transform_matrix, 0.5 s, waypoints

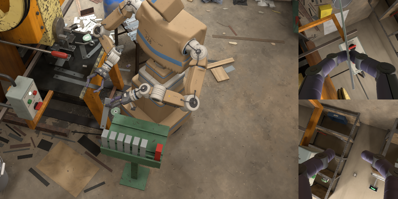R 533 -117 106, 90 13 -42, -28 90 -33, 42, tips 0 -30 146, 0 29 147. L 590 125 250, 72 -54 -43, 69 59 42, 0, tips 0 7 145, 0 -5 146. Base. Camera 1111 885 1655, -42 -37 -83, -71 70 5
right matrix: -0.333 -0.279 0.901 0.533 -0.415 0.901 0.126 -0.117 -0.847 -0.331 -0.416 0.106; gripper: 0.042; thumb: 0.000 -0.030 0.146; index: 0.000 0.029 0.147
left matrix: -0.029 0.691 0.722 0.590 0.598 0.591 -0.541 0.125 -0.801 0.417 -0.430 0.250; gripper: 0.000; thumb: 0.000 0.007 0.145; index: 0.000 -0.005 0.146
base: 0.000 0.000 0.000

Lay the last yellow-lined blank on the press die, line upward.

right matrix: -0.333 -0.280 0.901 0.532 -0.415 0.901 0.127 -0.117 -0.847 -0.331 -0.416 0.106
left matrix: -0.457 0.497 0.738 0.608 0.184 0.864 -0.468 0.017 -0.870 -0.078 -0.487 0.247; thumb: 0.000 -0.020 0.128; index: 0.000 0.033 0.118
